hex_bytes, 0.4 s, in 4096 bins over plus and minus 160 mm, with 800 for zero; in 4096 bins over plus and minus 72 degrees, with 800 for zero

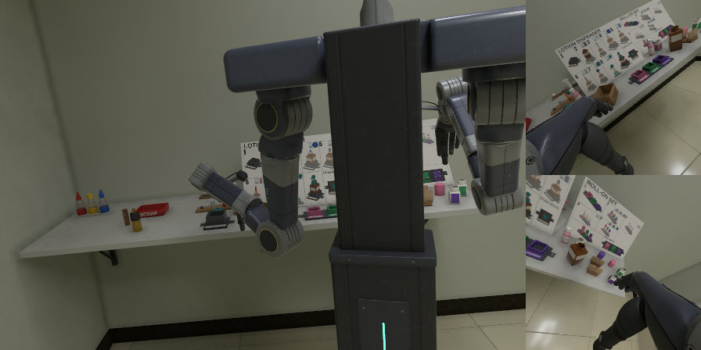R 521 301 1203, 0 100 0, 32 0 95, 96, tips 15 -12 123, 21 106 124, 4 106 125, -13 107 122, -28 104 102. L -101 439 1231, 27 96 7, -26 14 -96, 96, tips 15 12 123, 21 -106 124, 4 -106 125, -13 -107 122, -28 -104 102. Base. Camera 532, -3 24 97, 99 12 0

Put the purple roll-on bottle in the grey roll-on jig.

8048007FF8008008000008008008008008008008008008008008008008008008005D48F070C7A573682E000800800800800800800800800800800800800800800800800800800
